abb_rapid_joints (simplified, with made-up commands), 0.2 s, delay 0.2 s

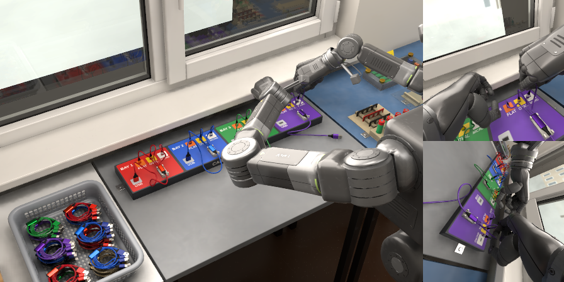R joints 59 24 -44 71 68 -63 -62, 640 -119 80, 39 -6 -92, 16 99 1, 0, tips 18 41 107, 19 51 108, 7 43 68, -10 41 61, -21 40 55. L joints 68 22 -76 78 29 -38 73, 650 -10 84, 21 -44 -87, -96 7 -27, 5, tips 18 -33 107, 18 -62 108, 6 -43 74, -10 -40 67, -22 -39 59. Torso joints 243. Base. Camera -462 888 1160, 64 -38 -67, -51 -86 0
T_ROB_R: MoveAbsJ [59.1,24.1,-44.4,71.1,67.6,-63.3,-62.3], v10, fine, tool0;
T_ROB_R: g_MoveTo 0.0;
T_ROB_R: Set_thumb [17.5,41.2,107.1];
T_ROB_R: Set_index [19.3,51.1,108.3];
T_ROB_R: Set_middle [6.6,43.5,68.4];
T_ROB_R: Set_ring [-9.8,41.2,61.0];
T_ROB_R: Set_little [-21.1,40.4,54.8];
T_ROB_L: MoveAbsJ [67.8,22.0,-75.9,78.0,29.0,-38.5,72.7], v10, fine, tool0;
T_ROB_L: g_MoveTo 5.0;
T_ROB_L: Set_thumb [17.8,-32.5,106.9];
T_ROB_L: Set_index [17.9,-61.6,107.8];
T_ROB_L: Set_middle [6.1,-43.3,73.9];
T_ROB_L: Set_ring [-10.3,-40.1,66.6];
T_ROB_L: Set_little [-21.6,-39.3,59.3];
Set_torso [242.8];
Set_base [0.0,0.0,0.0];

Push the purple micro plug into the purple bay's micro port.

T_ROB_R: MoveAbsJ [58.8,23.9,-44.2,70.8,67.4,-62.8,-61.5], v10, fine, tool0;
T_ROB_R: Set_thumb [17.6,45.0,105.5];
T_ROB_R: Set_index [20.0,47.1,105.8];
T_ROB_R: Set_middle [6.6,43.5,68.3];
T_ROB_R: Set_ring [-9.9,41.1,61.1];
T_ROB_R: Set_little [-20.7,40.4,54.8];
T_ROB_L: g_MoveTo 4.7;
T_ROB_L: Set_thumb [17.7,-32.2,106.9];
T_ROB_L: Set_index [17.9,-61.9,107.4];
T_ROB_L: Set_ring [-10.4,-40.3,67.1];
T_ROB_L: Set_little [-20.9,-39.2,60.2];
Set_base [0.1,0.1,0.0];
